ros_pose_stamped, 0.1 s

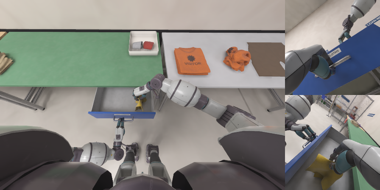R 457 25 776, 0 4 -100, 1 100 4, 0, tips 23 51 152, 33 72 155, 6 70 154. L 300 171 676, 93 -1 -37, -37 0 -93, 0, tips 21 -50 152, 26 -63 154, 7 -56 151. Base. Head 0 63. Camera 111 0 1514, 45 0 -89, 0 -100 0
right_pose: {position: {x: 0.4565, y: 0.0247, z: 0.7764}, orientation: {x: 0.006, y: 1.000, z: 0.021, w: 0.000}}
right_gripper: {position: 0.0000}
right_thumb: {thumb_x: 0.0234, thumb_y: 0.0507, thumb_z: 0.1517}
right_index: {index_x: 0.0330, index_y: 0.0716, index_z: 0.1547}
right_middle: {middle_x: 0.0064, middle_y: 0.0698, middle_z: 0.1542}
left_pose: {position: {x: 0.2999, y: 0.1708, z: 0.6756}, orientation: {x: -0.585, y: 0.588, z: -0.398, w: 0.392}}
left_gripper: {position: 0.0000}
left_thumb: {thumb_x: 0.0206, thumb_y: -0.0504, thumb_z: 0.1519}
left_index: {index_x: 0.0263, index_y: -0.0633, index_z: 0.1538}
left_middle: {middle_x: 0.0071, middle_y: -0.0564, middle_z: 0.1510}
base: {forward: 0.0000, left: 0.0000, turn_left: 0.000}
head: {pan: 0.001, tilt: 1.099}

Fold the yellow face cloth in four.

right_pose: {position: {x: 0.4568, y: 0.0331, z: 0.7697}, orientation: {x: 0.001, y: 1.000, z: 0.025, w: 0.004}}
right_thumb: {thumb_x: 0.0257, thumb_y: 0.0789, thumb_z: 0.1387}
right_index: {index_x: 0.0291, index_y: 0.0500, index_z: 0.1452}
right_middle: {middle_x: 0.0066, middle_y: 0.0600, middle_z: 0.1491}
left_pose: {position: {x: 0.2987, y: 0.1707, z: 0.6774}, orientation: {x: -0.585, y: 0.588, z: -0.398, w: 0.392}}
left_thumb: {thumb_x: 0.0250, thumb_y: -0.0798, thumb_z: 0.1379}
left_index: {index_x: 0.0290, index_y: -0.0440, index_z: 0.1451}
left_middle: {middle_x: 0.0066, middle_y: -0.0529, middle_z: 0.1490}
base: {forward: 0.0001, left: 0.0000, turn_left: 0.000}
